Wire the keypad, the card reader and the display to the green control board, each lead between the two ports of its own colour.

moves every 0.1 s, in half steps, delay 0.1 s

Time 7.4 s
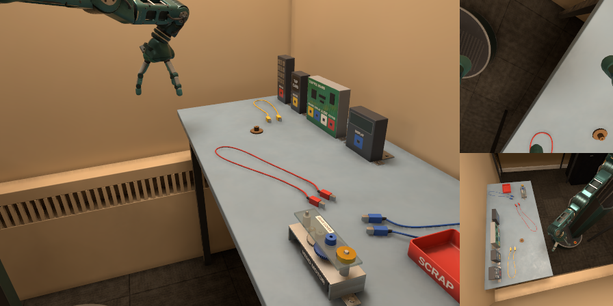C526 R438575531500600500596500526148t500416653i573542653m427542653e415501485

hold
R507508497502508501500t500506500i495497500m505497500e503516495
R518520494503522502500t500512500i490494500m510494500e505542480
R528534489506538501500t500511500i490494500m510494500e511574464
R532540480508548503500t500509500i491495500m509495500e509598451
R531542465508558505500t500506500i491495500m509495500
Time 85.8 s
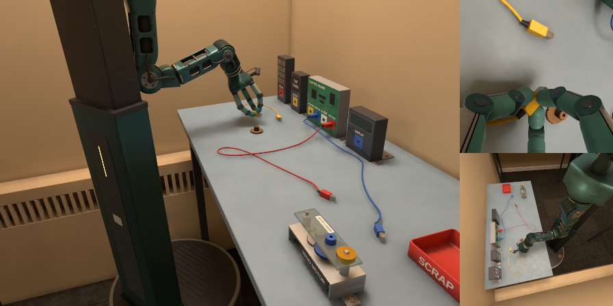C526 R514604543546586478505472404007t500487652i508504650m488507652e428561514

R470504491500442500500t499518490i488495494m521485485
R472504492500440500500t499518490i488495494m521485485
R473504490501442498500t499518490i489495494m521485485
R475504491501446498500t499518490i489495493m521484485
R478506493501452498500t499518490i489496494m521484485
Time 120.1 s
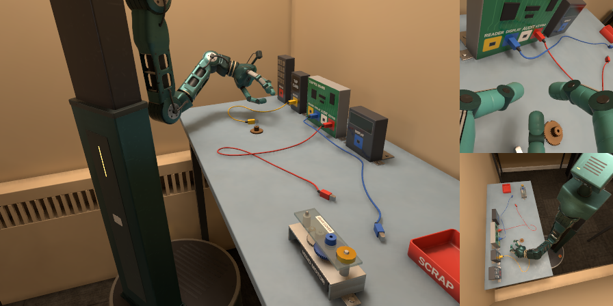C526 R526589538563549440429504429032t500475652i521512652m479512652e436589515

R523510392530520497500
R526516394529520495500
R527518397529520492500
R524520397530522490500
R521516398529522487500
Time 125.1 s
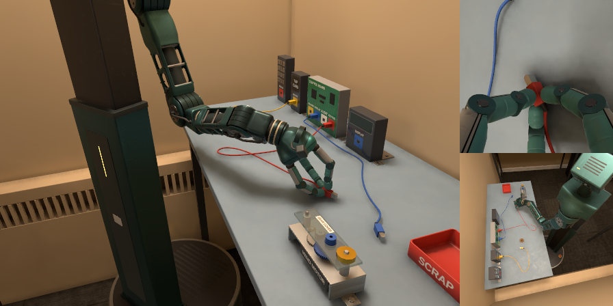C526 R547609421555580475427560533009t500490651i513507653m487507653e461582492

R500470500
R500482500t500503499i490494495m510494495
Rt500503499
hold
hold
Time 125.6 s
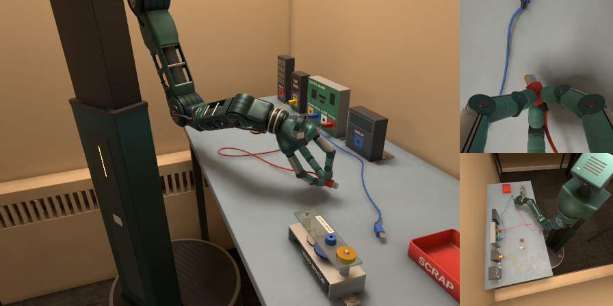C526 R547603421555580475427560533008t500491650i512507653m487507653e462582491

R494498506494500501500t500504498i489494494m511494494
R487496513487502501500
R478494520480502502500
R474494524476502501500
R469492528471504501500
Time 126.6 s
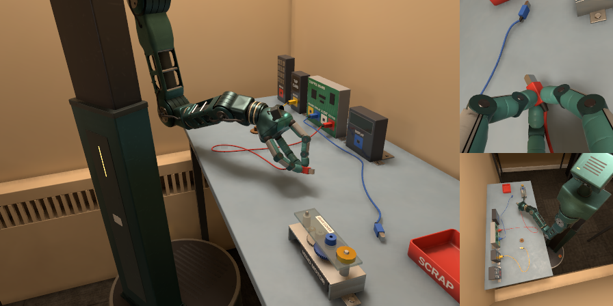C526 R534599432550564442426566510008t500492650i512507653m487507653e446589512

R475492522479504503500
R481494519482502503500
R485496512487502501500
R490496508490500501500
R495498504
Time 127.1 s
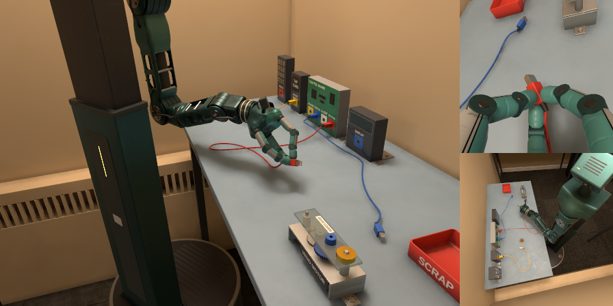C526 R529597436547556432424565501008t500492650i512507653m487507653e440589518

hold
hold
hold
B500500504
B501500517
B503500535
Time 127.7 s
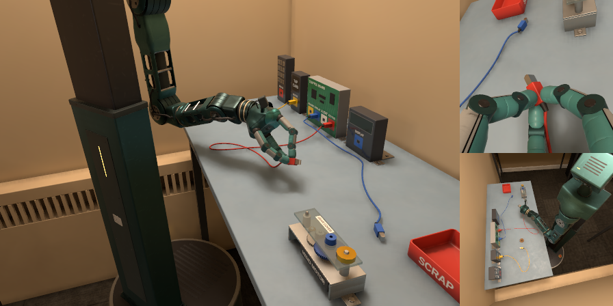C526 R529597436548556432424565500008t500492650i512507653m487507653e439589518

R501500503 B504500551
R501500506 B505500562
B505500568
B505500567
B505500560
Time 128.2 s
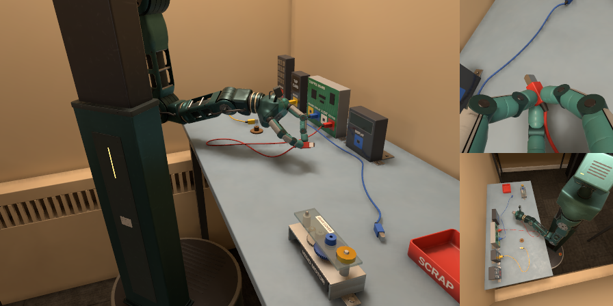C526 R542597461561556443426565485008t500492650i512507653m487507653e438589522

B504500548
B503500532
B501500514
R499500497
hold
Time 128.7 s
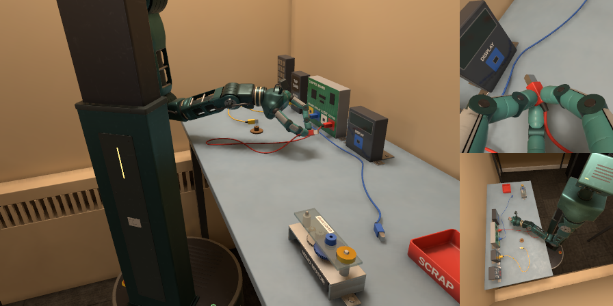C526 R547597477567556451428565476008t500492650i512507653m487507653e436589525

R499500497
hold
hold
hold
R498500522495496504500
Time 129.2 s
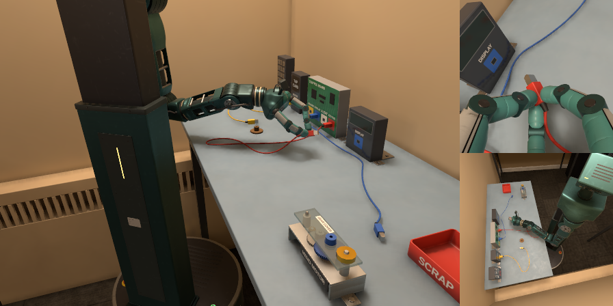C526 R547597476567556451428565476008t500492650i512507653m487507653e436589525

R496498547489492507500
R493498571483488508500
R490496584480486509500
R486496598476482511500
R486496606474480512500
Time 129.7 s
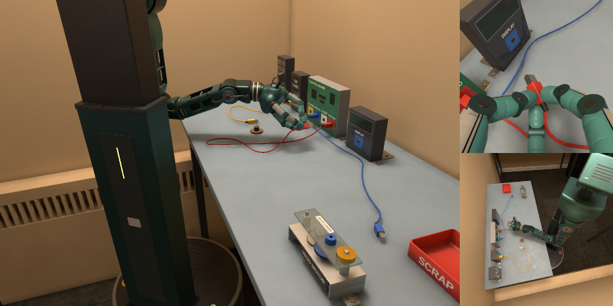C526 R545596495568553450427554459008t500492650i512507653m487507653e429589526

R483500610474480512500
R483502610475480510500
R483502610473480509500
R482502612473480509500
R482502612473482509500
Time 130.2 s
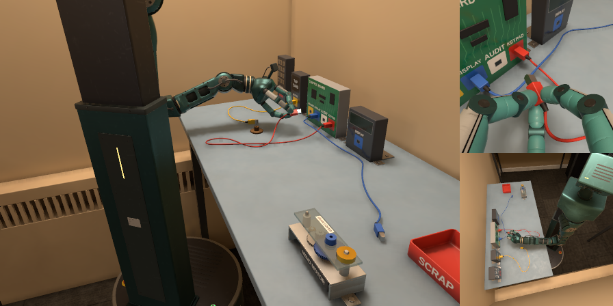C526 R541596521572548450431537437008t500492650i512507653m487507653e425589523

R483500610474486507500
R483498610472488506500
R484496613472488506500
R482496612474490505500
R482500612474492505500
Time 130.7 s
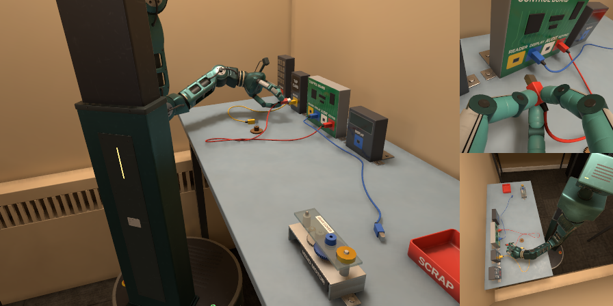C526 R537596550575540447438515423008t500492650i512507653m487507653e433589523

R482504612474494505500
R483510610475494503500
R486516609475492503500
R489524609475490503500
R491528601476490504500
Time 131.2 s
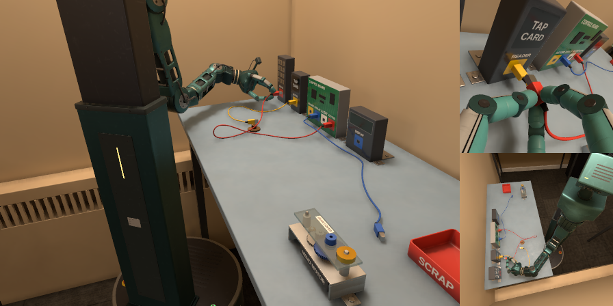C526 R533598579577529443443494418008t500492650i512507653m487507653e444588539

R493532590479490503500
R496530575482490503500
R496528559485490502500
R495522542489492503500
R496514528492496502500
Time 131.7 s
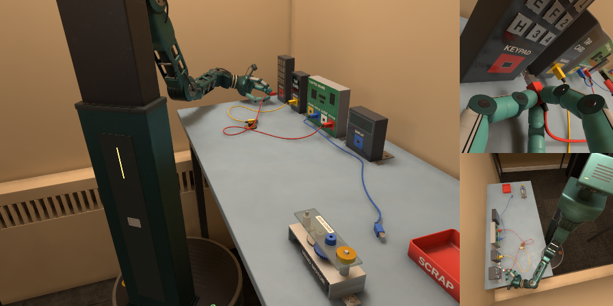C526 R532606600582520446450477416008t500492650i512507653m487507653e449582557

R498506515
hold
R500502500502498501500
hold
hold
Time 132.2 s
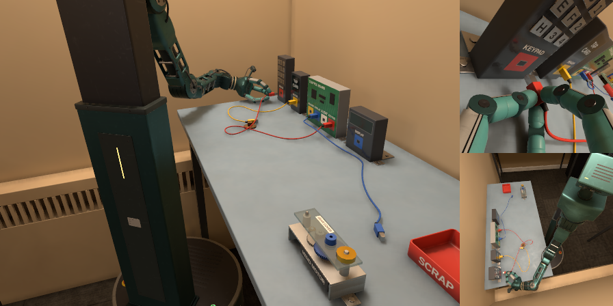C526 R531607602582519447451475416008t500492650i512507653m487507653e449581558

hold
R511498502504500500500
R518498504508500503500
R520498505
R517498506
R514500504
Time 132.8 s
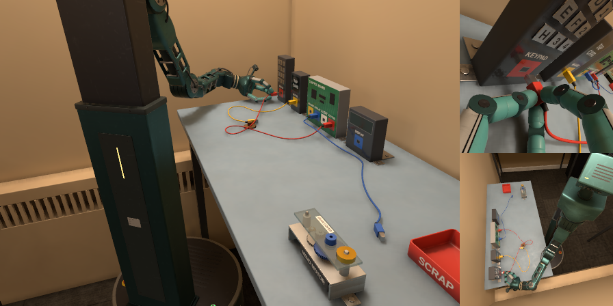C526 R535607603582522447452478415008t500492650i512507653m487507653e451581559

R514500504
R511500505
R510500504t500503499
R509500501
hold
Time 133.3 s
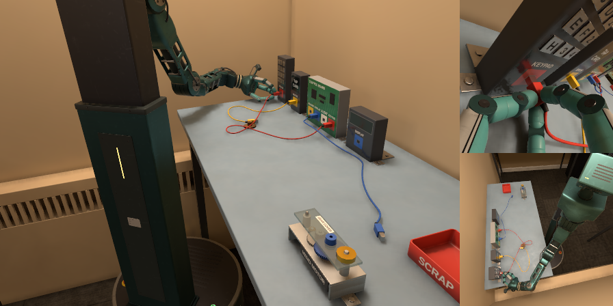C526 R537607604582522447452478415007t500493650i512507653m487507653e453580561

hold
R509498501502498501500
R512498500503498502500
R513498501503498502500
hold
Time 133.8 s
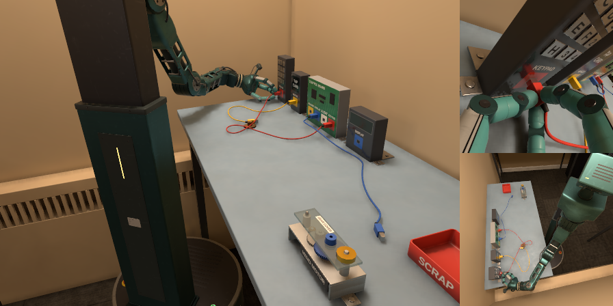C526 R538606604582524448453479415007t500493650i512507653m487507653e453580561

R509500501
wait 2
Rt500501499i490495495m510494495
R507500500t500496501i496498497m505497497
R506500499t500490502i503502499m498501499
R501500498t500488503i505503500m496502500
